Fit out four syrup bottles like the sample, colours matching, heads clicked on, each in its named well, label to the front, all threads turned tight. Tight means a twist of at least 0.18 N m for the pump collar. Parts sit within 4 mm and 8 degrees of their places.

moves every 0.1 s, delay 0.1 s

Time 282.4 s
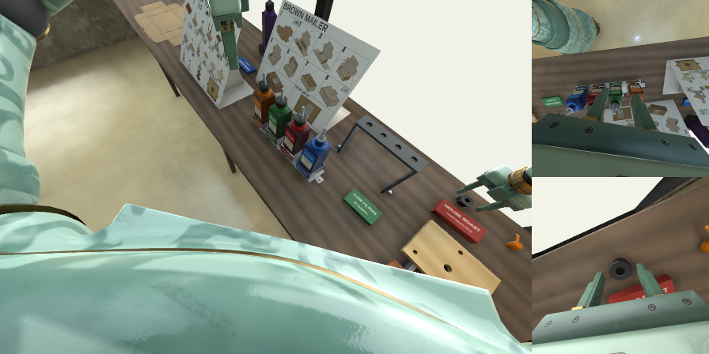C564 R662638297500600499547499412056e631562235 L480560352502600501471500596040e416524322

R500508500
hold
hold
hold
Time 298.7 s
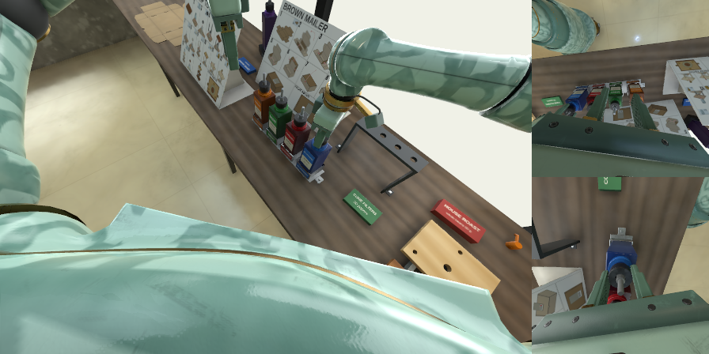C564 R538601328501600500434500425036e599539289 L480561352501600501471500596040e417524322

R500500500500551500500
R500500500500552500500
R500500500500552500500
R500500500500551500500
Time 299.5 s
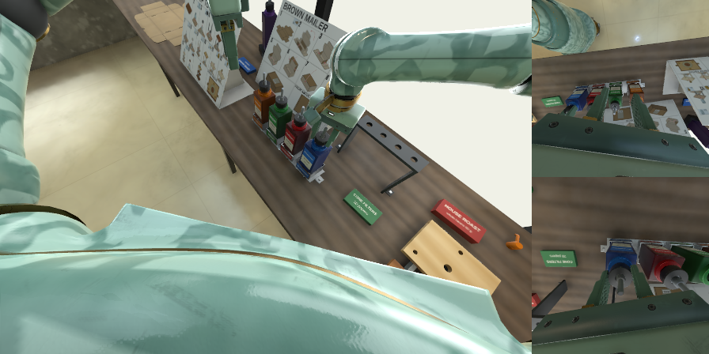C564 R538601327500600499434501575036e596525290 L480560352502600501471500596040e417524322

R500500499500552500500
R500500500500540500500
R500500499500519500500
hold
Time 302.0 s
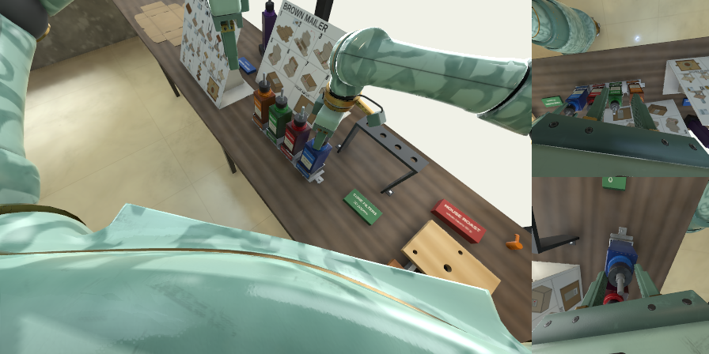C564 R538601327500600499456499410048e599541289 L480560352502600501471500596040e417524322

R499500499500449500500
R499500499501448500500
R500500499501448500500e498516498
R500500499500448499500
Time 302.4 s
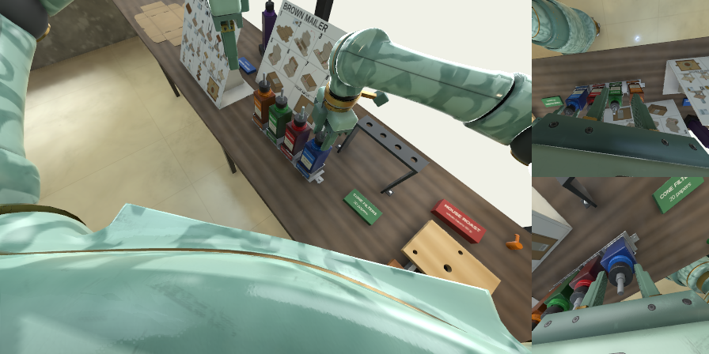C564 R538601327500600500534500406048e599546288 L480561352502600501471500596040e417524322

R500500500500449499500
R500499500500448500500
R500499499500448500500
R500500499500449500500e496517497
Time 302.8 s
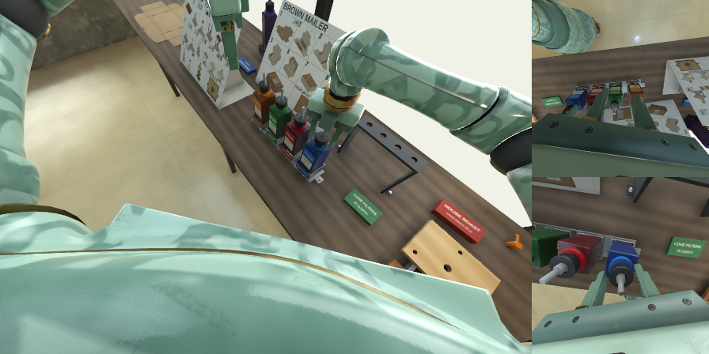C564 R538601328500600500591500459048e597552288 L480561352502600501471500596040e417524322

R500500500500449500500
R500500500500448500500
R499500499500448500500
R499500499500449500500
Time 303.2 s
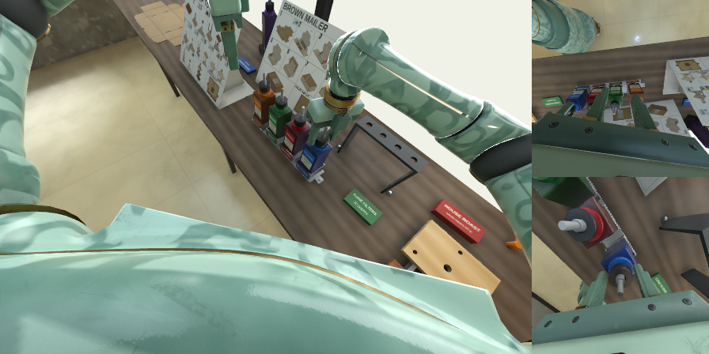C564 R538601328500600499593500536048e596559286 L480561352502600501471500596040e417524322

R500499499500449500500e494516497
R500499500500448500500
R500500500500448500500
R500500499501448500500
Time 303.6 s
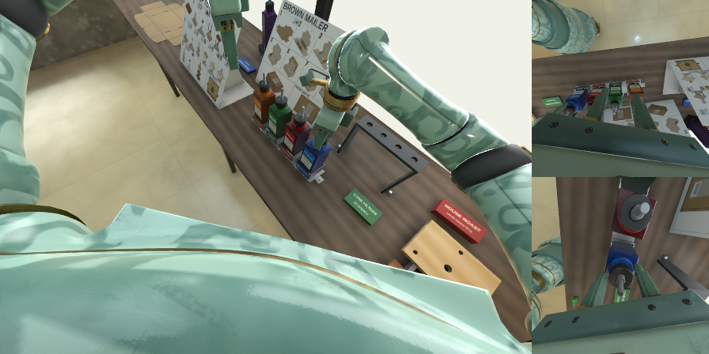C564 R538601327500600499530500595048e592566285 L480560352502600501471500596040e417524322

R500500499500448500500e491515495
R500499500500460500500
R500500500500482500500
R500500499500496500500
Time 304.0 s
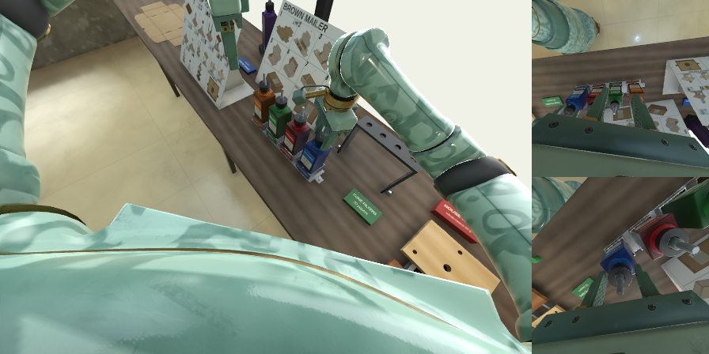C564 R538601328500600500475500597048e590571284 L480561352502600501471500596040e417524322

hold
hold
R500499500500500500485
hold
hold
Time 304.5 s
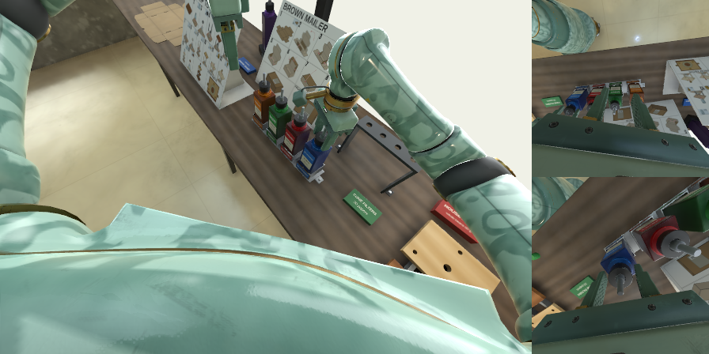C564 R538601328500600500474500597037e589571284 L480561352502600501471500596040e417524322

hold
R499500499500512500496
R499500499500533500505
R500500500500547500500
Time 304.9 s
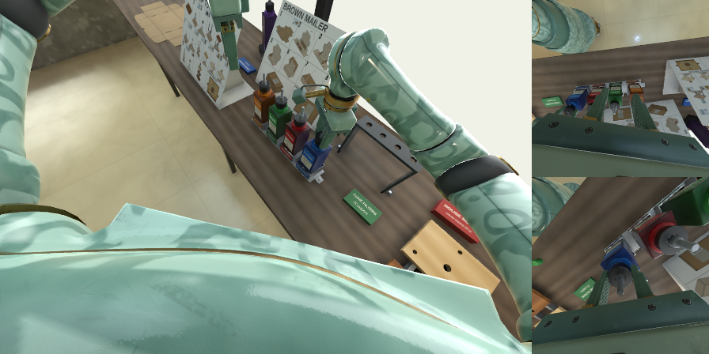C564 R538601328500600500488500599037e590570284 L480561352501600501471500596040e417524322

R500500500500552500500e508488503
R500500499500552500500
R499500499500552500500
R499500499500552500500
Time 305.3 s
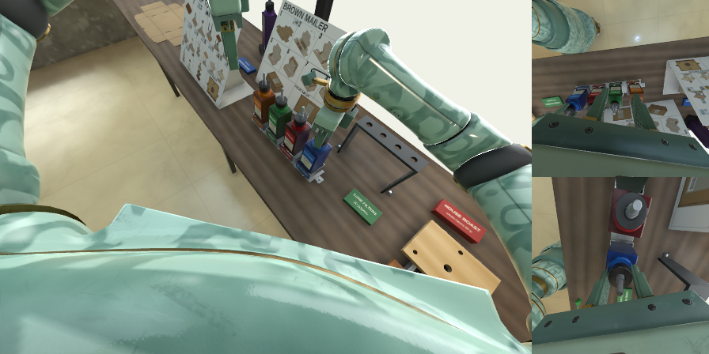C564 R538601327500600500562500578037e593564285 L480561352501600501471500596040e417524322

R499500500500552500500e504489502
R500500500500552500500
R499500500500552500500
R499500499500552500500
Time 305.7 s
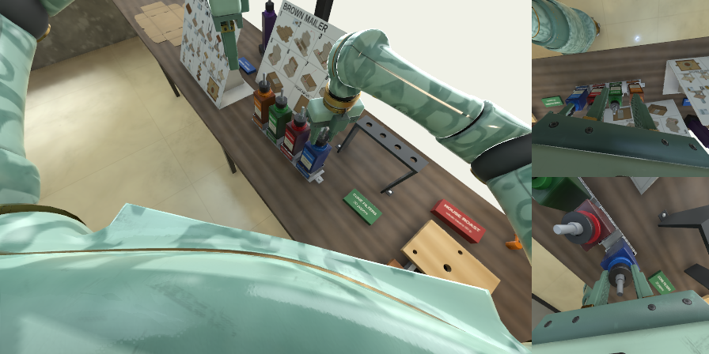C564 R538601328500600500600500510037e596558287 L480561352501600501471500596040e417524322

R499500499500552500500
R499500500500552501500e503490502
R500500500500551501500
R499500500500552500500
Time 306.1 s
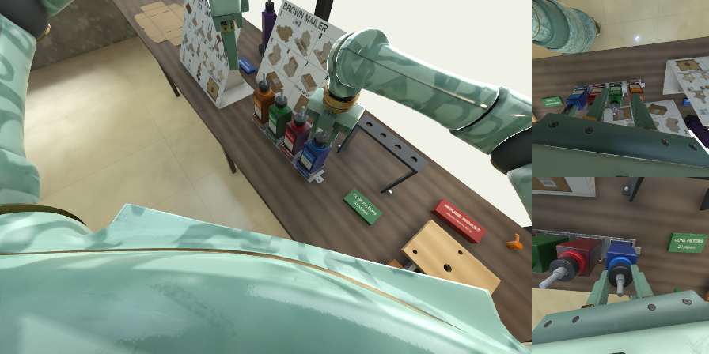C564 R538601328501600500570500429037e598550288 L480560352501600501471500596040e416524322

R499500500500552500500
R499500500501551500500
R500500500501552500500
R500500500500552501500
